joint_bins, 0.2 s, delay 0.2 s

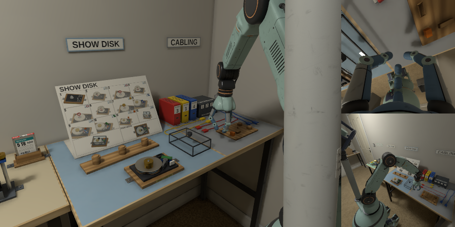R joints 30 26 100 7 46 113, 415 -245 75, -1 1 -100, -84 -54 0, 29, tips 0 -22 147, 19 12 147, -19 11 146. Torso joints 212. Base. Camera -146 457 464, 75 -56 -35, -60 -80 0

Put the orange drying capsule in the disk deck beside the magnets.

136 138 114 130 131 156 51 128 128 128 128 128 128 128 128 128 128 128 128 128
